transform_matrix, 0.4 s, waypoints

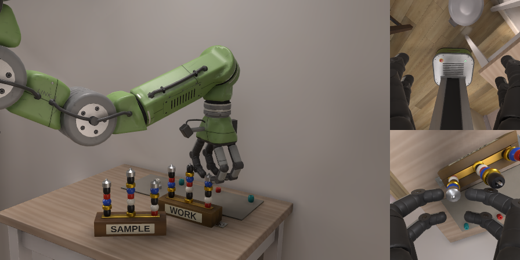R 248 -597 917, 0 0 -100, 92 39 0, 26, tips 19 -21 131, 18 21 130, -18 20 130, -18 -20 130. L 459 -10 987, 0 0 -100, 0 -100 0, 126, tips 18 74 147, 18 -74 147, -18 -74 147, -18 74 147. Base. Camera -658 -377 1253, 96 -18 -23, -18 -98 3
right matrix: -0.388 0.922 -0.002 0.248 0.922 0.388 -0.003 -0.597 -0.001 -0.003 -1.000 0.917; gripper: 0.026; thumb: 0.019 -0.021 0.131; index: 0.018 0.021 0.130; middle: -0.018 0.020 0.130; ring: -0.018 -0.020 0.130
left matrix: 1.000 0.000 -0.002 0.459 0.000 -1.000 0.001 -0.010 -0.002 -0.001 -1.000 0.987; gripper: 0.126; thumb: 0.018 0.074 0.147; index: 0.018 -0.074 0.147; middle: -0.018 -0.074 0.147; ring: -0.018 0.074 0.147
base: 0.000 0.000 0.000

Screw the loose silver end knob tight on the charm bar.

right matrix: -0.388 0.922 -0.004 0.248 0.922 0.388 -0.002 -0.598 0.000 -0.004 -1.000 0.917; gripper: 0.021; thumb: 0.019 -0.017 0.131; index: 0.018 0.018 0.130; middle: -0.018 0.017 0.130; ring: -0.018 -0.017 0.130
left matrix: 1.000 0.000 -0.001 0.459 0.000 -1.000 0.002 -0.010 -0.001 -0.002 -1.000 0.987
